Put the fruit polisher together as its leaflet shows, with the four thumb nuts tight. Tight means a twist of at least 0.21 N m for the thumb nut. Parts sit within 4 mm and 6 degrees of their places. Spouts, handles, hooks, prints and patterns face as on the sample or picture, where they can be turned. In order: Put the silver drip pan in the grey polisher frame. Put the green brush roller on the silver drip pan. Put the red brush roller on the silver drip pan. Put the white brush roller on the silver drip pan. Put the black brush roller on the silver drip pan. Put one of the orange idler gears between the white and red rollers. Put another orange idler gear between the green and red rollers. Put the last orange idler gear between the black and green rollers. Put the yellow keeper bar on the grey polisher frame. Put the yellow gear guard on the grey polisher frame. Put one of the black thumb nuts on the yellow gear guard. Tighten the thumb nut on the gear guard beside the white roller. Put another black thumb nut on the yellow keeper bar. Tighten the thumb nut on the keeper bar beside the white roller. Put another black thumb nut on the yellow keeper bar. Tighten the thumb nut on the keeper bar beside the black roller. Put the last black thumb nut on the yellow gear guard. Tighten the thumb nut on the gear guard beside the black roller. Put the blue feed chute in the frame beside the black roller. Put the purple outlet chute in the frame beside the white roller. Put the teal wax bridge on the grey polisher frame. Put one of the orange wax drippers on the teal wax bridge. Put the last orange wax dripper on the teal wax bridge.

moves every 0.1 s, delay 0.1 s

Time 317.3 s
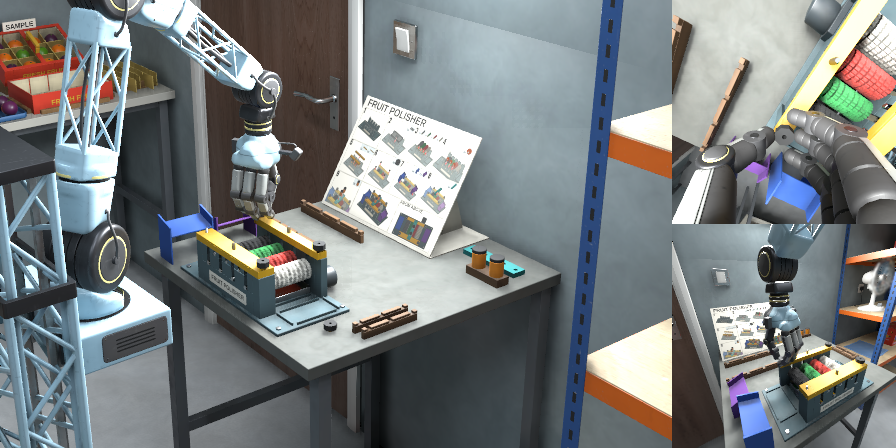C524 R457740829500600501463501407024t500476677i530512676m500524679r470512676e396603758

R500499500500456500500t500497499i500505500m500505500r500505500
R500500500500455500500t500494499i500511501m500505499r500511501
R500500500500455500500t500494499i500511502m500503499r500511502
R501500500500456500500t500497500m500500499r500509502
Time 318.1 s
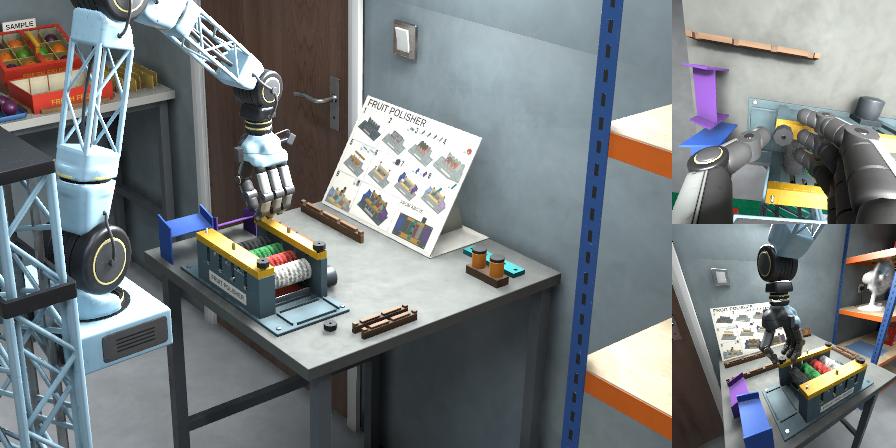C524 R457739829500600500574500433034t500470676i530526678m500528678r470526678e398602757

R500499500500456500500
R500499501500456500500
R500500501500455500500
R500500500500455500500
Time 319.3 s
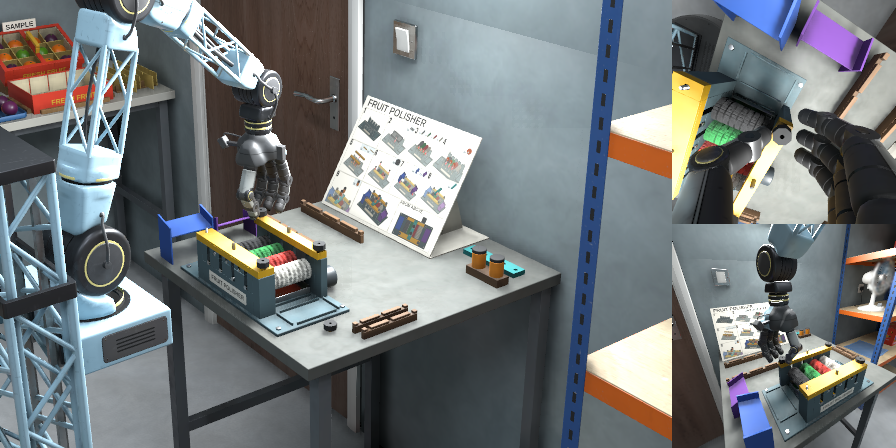C524 R457739830501600501540499592033t500471676i530527678m500527678r470527678e401603754

R499500500500455500500
R499500500500455500500
R500500500500455500500
R500500499500456500500
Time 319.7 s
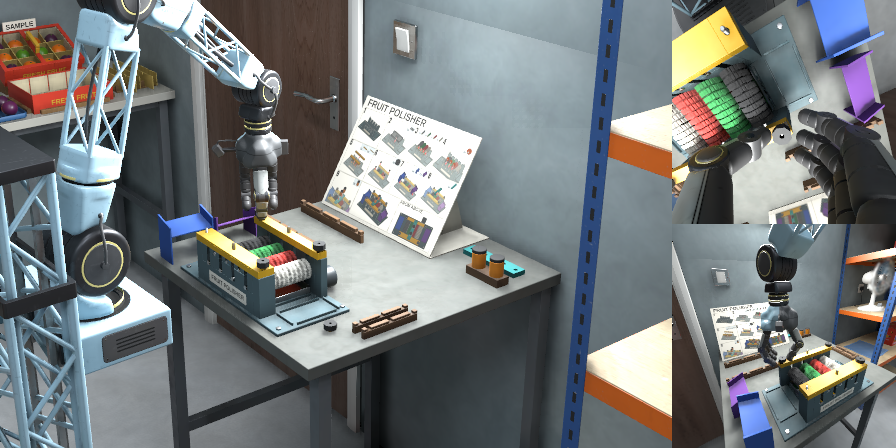C524 R457739830500600501478499598033t500471676i530527678m500527678r470527678e401602753

R500500500500456500500
R500500499500455500500
R500500500500455500500
R500500499500455500500
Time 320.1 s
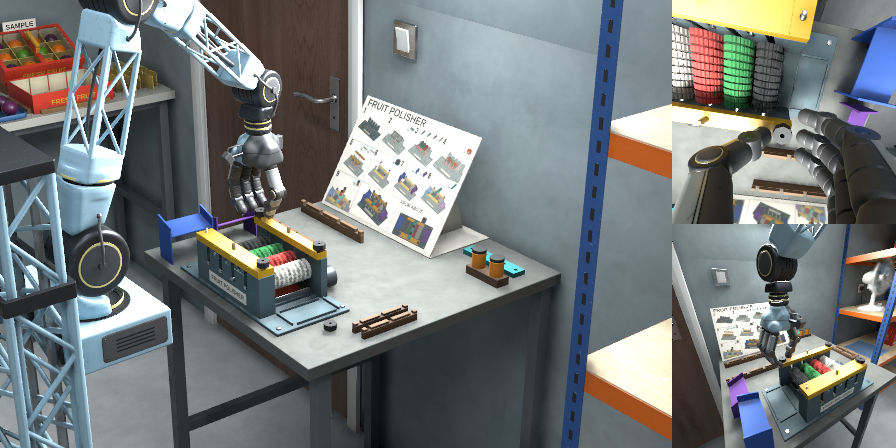C524 R457739830500600501425499566033t500471676i530527678m500527678r470527678e403603753

R500499499500456500500
R500500499500456500500
R500500500500455500500
R500501500500455500500
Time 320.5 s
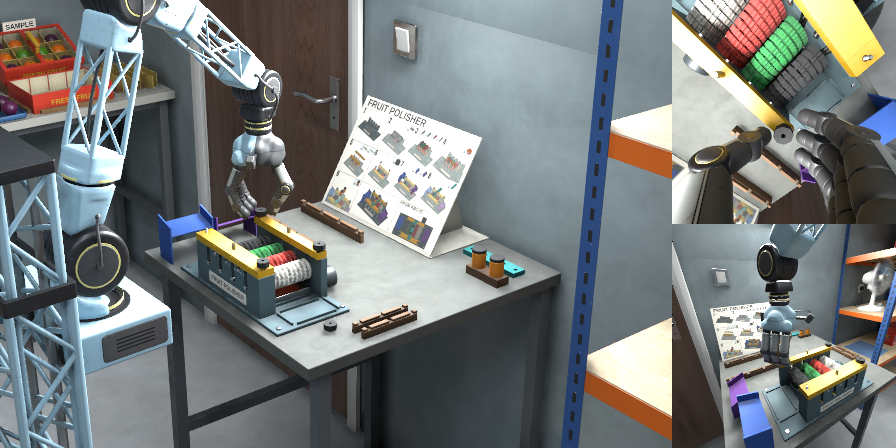C524 R457739829500600501400500510033t500471676i530527678m500527678r470527678e404603752

R500501500500455500500
R500502499500461500500
R500501500500476500500
hold
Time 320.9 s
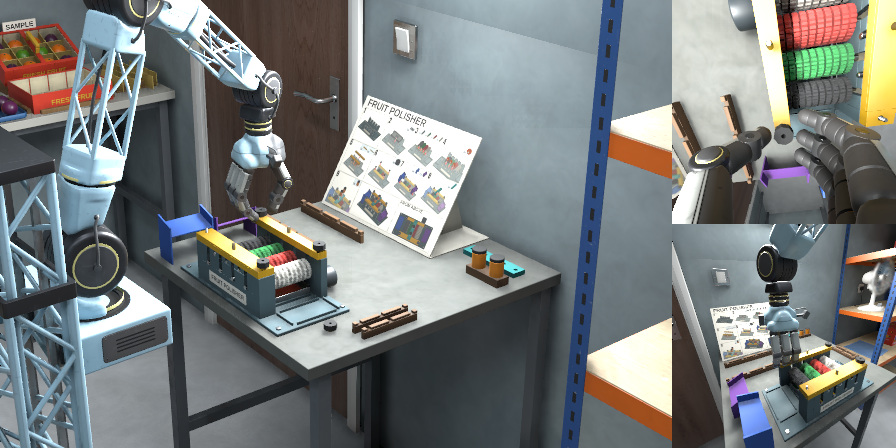C524 R457740829500600500413500450033t500471676i530527678m500527678r470527678e405603751

hold
hold
R501500500t500502500i500498500m500497500r500498500
R501500501500501500500t500505500i500494500m500494500r500494500
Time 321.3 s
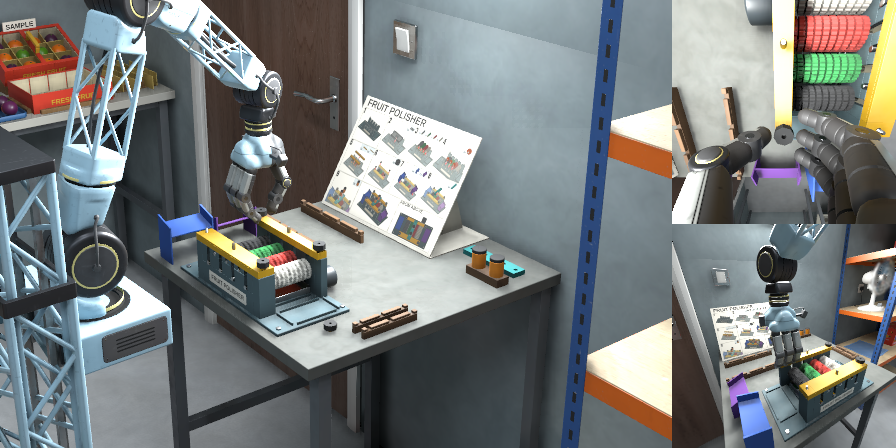C524 R457740829500600500417500444033t500471676i530527678m500527678r470527678e405603751

R501500501500503500500t500509500i500491500m500491500r500491500
R500500500500505500500t500511500i500490500m500495500r500490500
R500500500500509499500t500500499i500501500m500499499r500501500
R500500500500514500500t500502498i500502499m500497498r500502499
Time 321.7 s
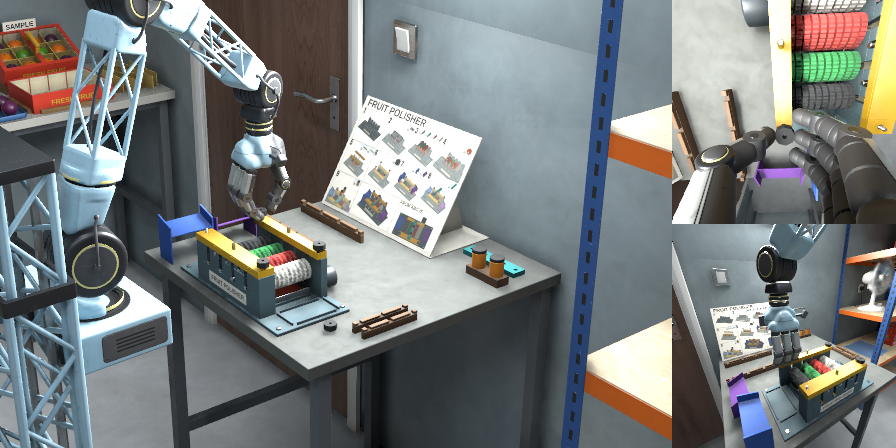C524 R457740829500600500414500448023t500477676i530518678m500523679r470518678e406603751

R500500500500522500500t500506496i500501498m500494497r500501498
R501500499500530500500t500506497i500499499m500495498r500499499
R500500499500538500500t500506498
R500499500500542500500t500506498i500499500m500494498r500499500
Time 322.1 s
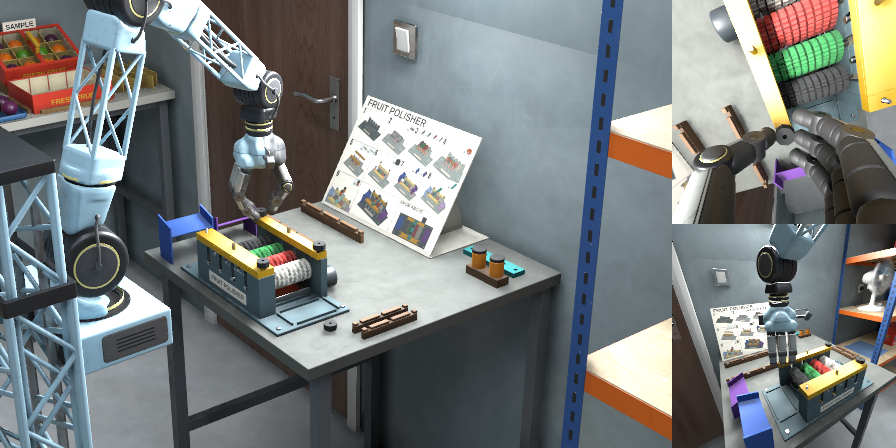C524 R457740829500600500402500480022t500478674i530519677m500523678r470519677e405603752

R500499500500544500500
R499499500500545500500t500508498i500497500m500493499r500497500
R499499500500545500500
R499500500500545500500
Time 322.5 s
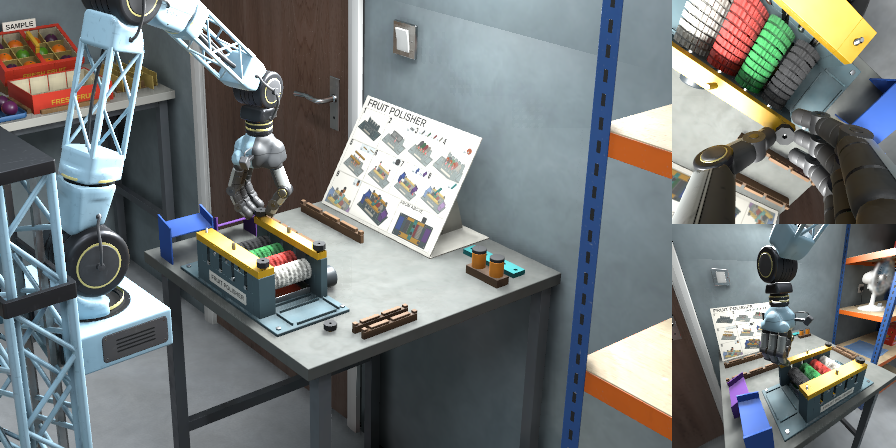C524 R457740829500600501409500541021t500477675i530518677m500522678r470518677e404603752

R499500500500545500500t500510497i500498500m500492498r500498500
R499500500500545500500
R499500500500545500500m500492498
R499500501500544500500
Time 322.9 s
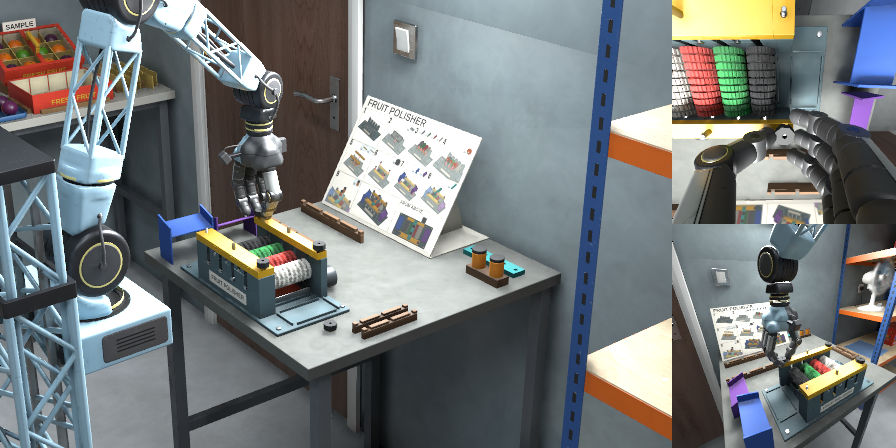C524 R457740829500600501451499587021t500478675i530515677m500522678r470516677e403603753

R499500501500544500500
R499500501500545500500
R499500501500545500500
R499500502500545500500
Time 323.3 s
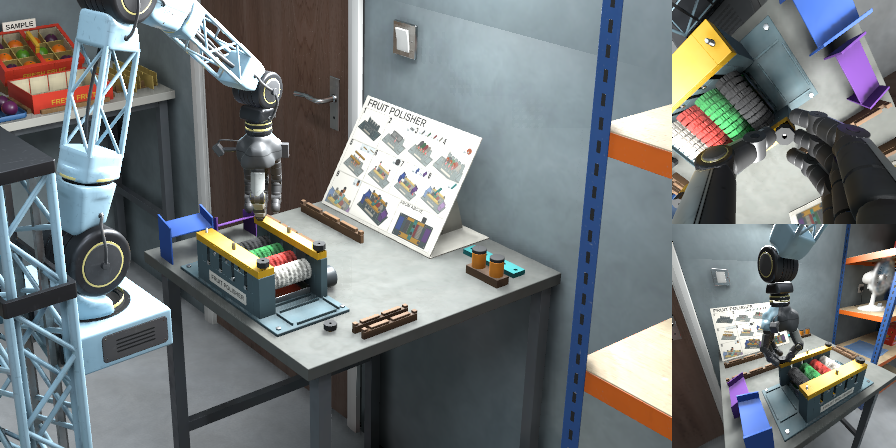C524 R457740829500600501512499599021t500478675i530515677m500522678r470515677e401603754

R499500502500545500500
R499500502500545500500
R499500502500544500500
R500500502500544500500
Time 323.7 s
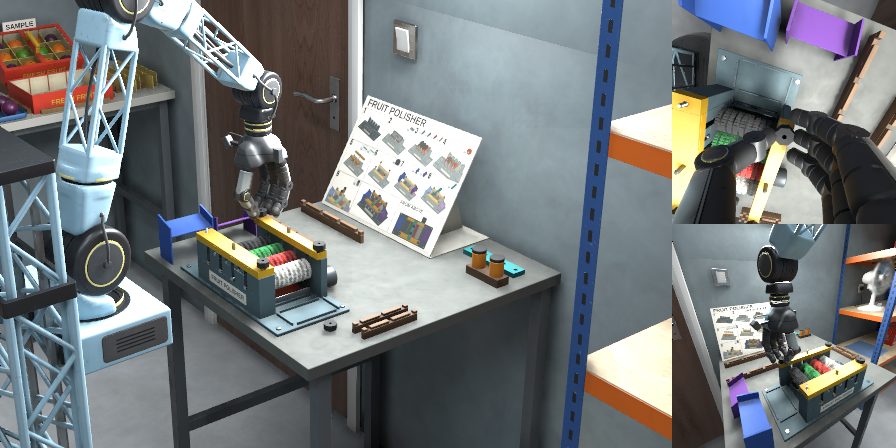C524 R457740829500600500568500573021t500477675i530515677m500522679r470515677e400603755

R500500502500545500500
R500500502500545500500
R500499502501545500500
R500499502501545500500i500499499m500490497r500499499
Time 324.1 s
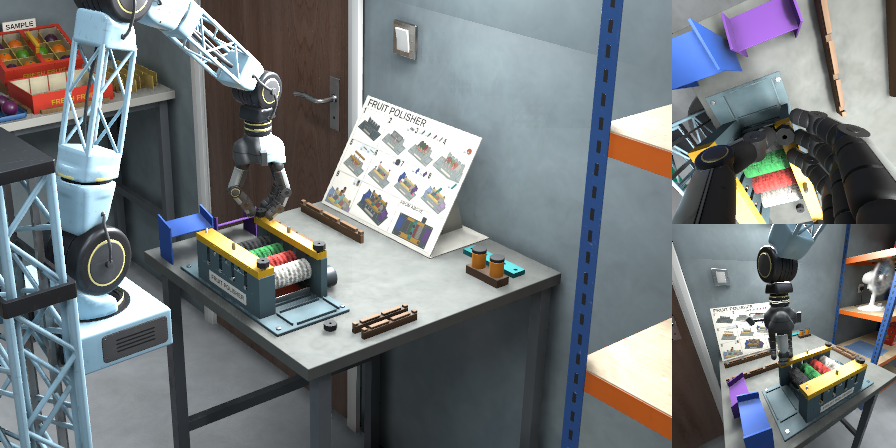C524 R457740829500600500598500519021t500478675i530515677m500522679r470515677e399603756

R500500502500544500500
R501500502500544500500t500510497
R501499502500545500500
R501499502500545500500
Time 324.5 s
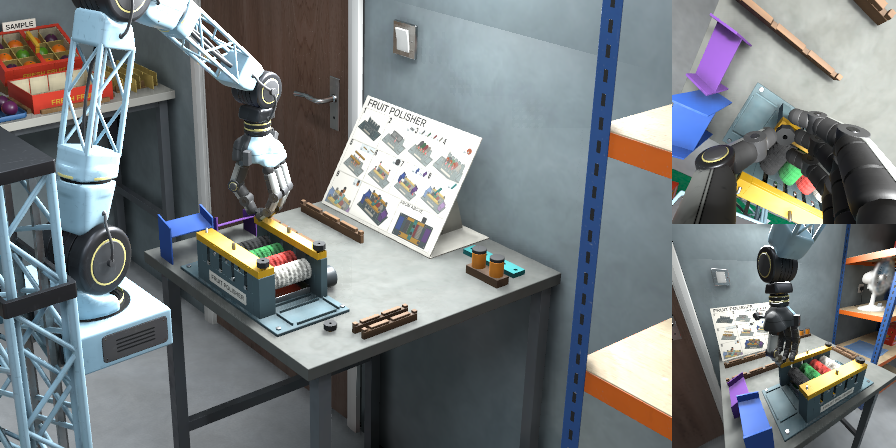C524 R457740829500600500591500457021t500478675i530514676m500522679r470514676e398603756

R501500502500545500500
R502500501500545500500
R502499501500545500500
R502500501500544500500
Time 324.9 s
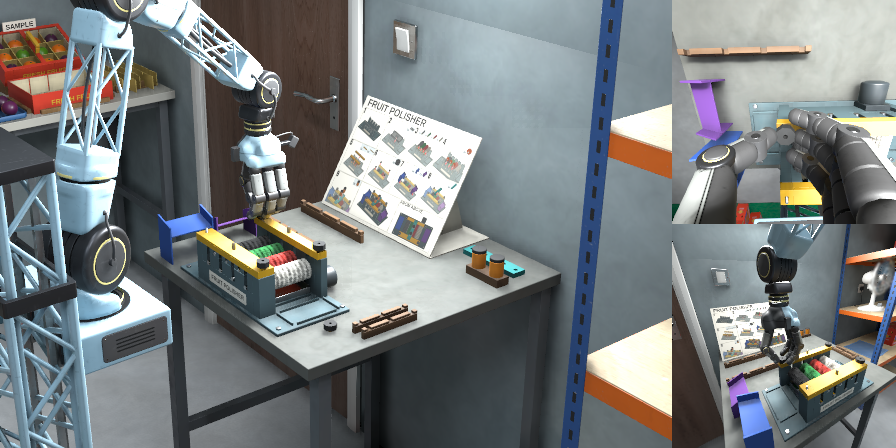C524 R456740829500600500548500412021t500479675i530514676m500523679r470514676e397603757

R502500500500544499500
R502499500500545499500
R501499500500545500500
R501500500501542500500
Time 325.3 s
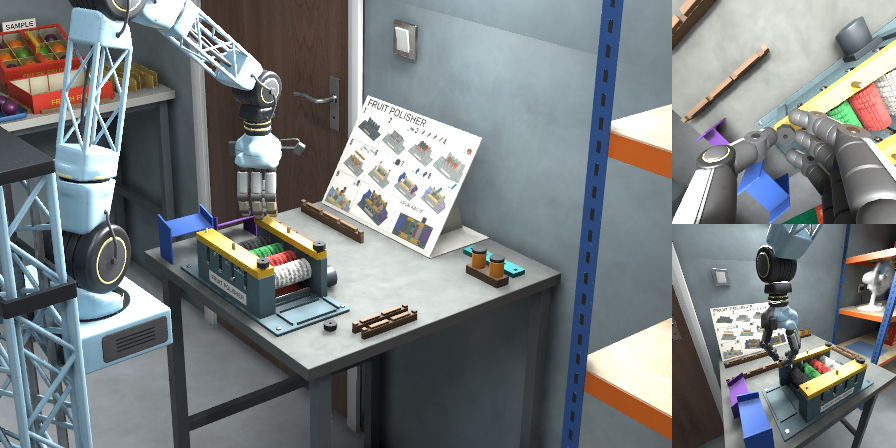C524 R457740830500600500487500401021t500479675i530514676m500523679r470514676e396603758

R501500500500527500500
R501499499500511500500
hold
hold
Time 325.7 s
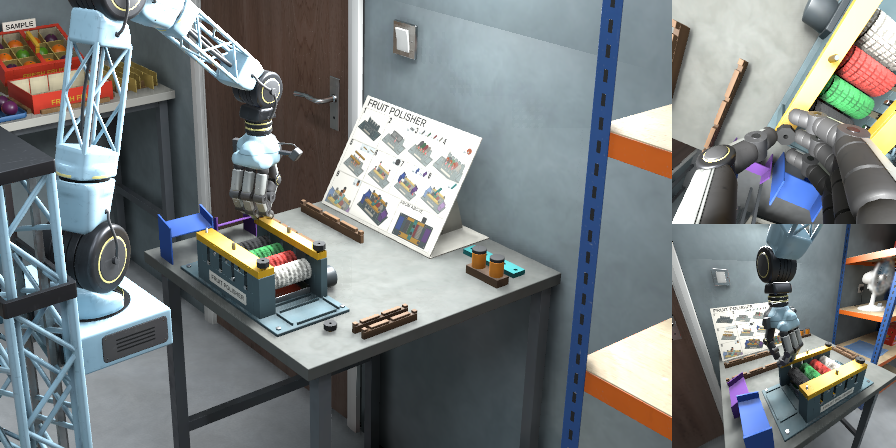C524 R457740830500600500456500410021t500479675i530514676m500523679r470514676e396603759

R500499499500499500500t500505498m500494498
R500499498500496500500t500501500m500500501
R500498498500490500500t500499500i500501500m500501500r500501500
R500498498500482500500m500501500
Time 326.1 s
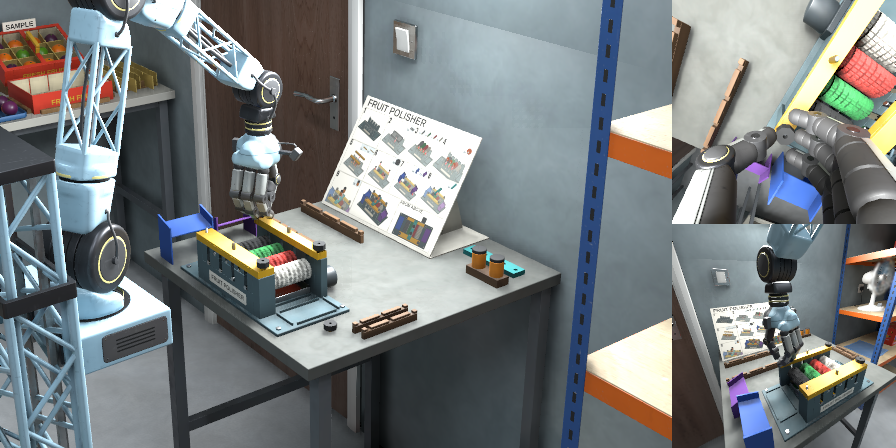C524 R457740829500600500459500409023t500478676i530514676m500524680r470514676e396603759

R500498499500471500500t500500499i500502500m500501499r500502500
R500499499500461500500t500500499i500502500m500502500r500502500
R500499500500456500500t500497499i500506500m500505500r500506500
R500500500500455500500t500495499i500508501m500504499r500508501
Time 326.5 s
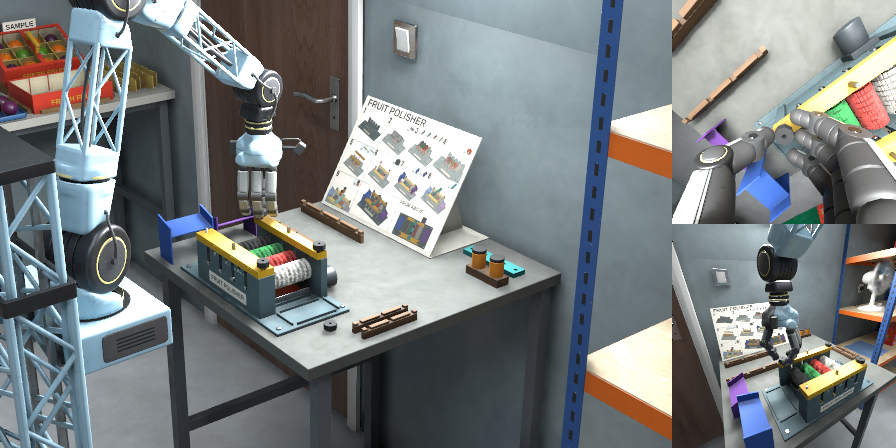C524 R457739829500600500501500400027t500475676i530516676m500525679r470516676e396603758

R501500500501455500500t500495500i500508502m500501499r500508502
R501500500501455500500t500497500i500506502r500506502
R500500500500456500500i500504501r500504501
R500500500500456500500
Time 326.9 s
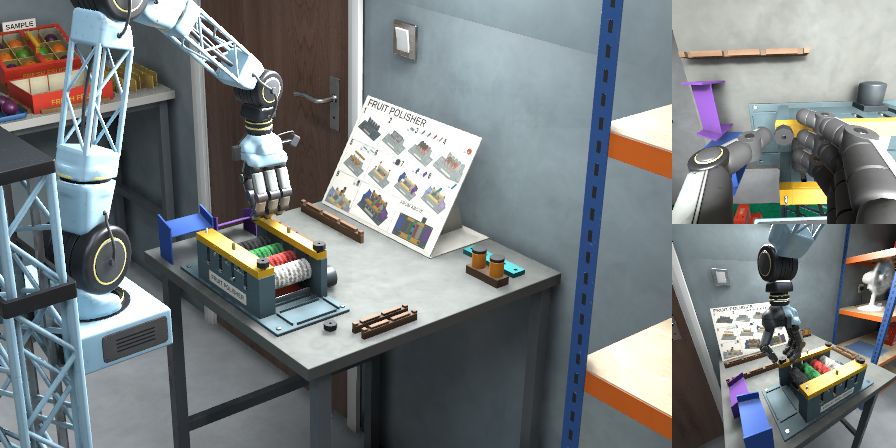C524 R457739829500600501560501420033t500471675i530525678m500528678r470525678e397602757

R500500500500455500500
R501500500500455500500
R500500500500455500500
R500500501500455500500
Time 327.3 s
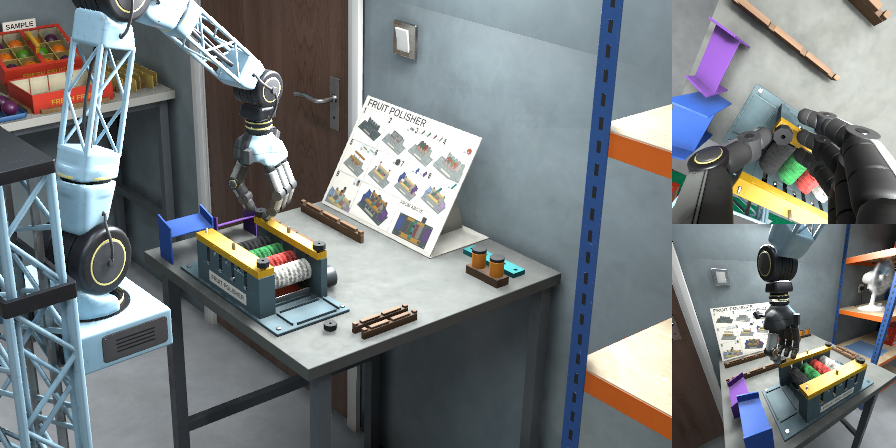C524 R457739829500600500596500471033t500471675i530526678m500528678r470526678e398602756

R500499500500456500500
R500500500500456500500
R500500500500455500500
R500500500500455500500
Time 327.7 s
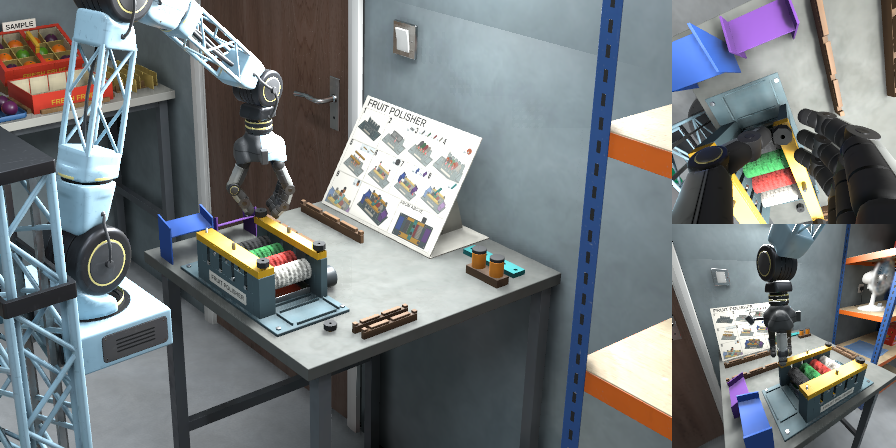C524 R457739829500600500594500533033t500471675i530526678m500528678r470526678e399603755

R500500501500455500500
R500500500500456500500
R499500500500456500500
R499500500500456500500
